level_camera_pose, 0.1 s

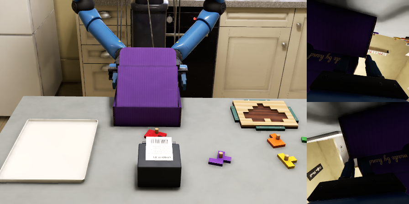R -119 636 1252, -1 6 -100, 100 -3 -1, 24. L 91 638 1252, 1 6 -100, 100 2 1, 47. Base. Camera 737, 1 49 87, 100 -1 0
R470659563499506400600497499024 L523659563501506400600502501047 B500500500

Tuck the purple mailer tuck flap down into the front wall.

R470658567500525403600498500024 L523658567499525403600502500047
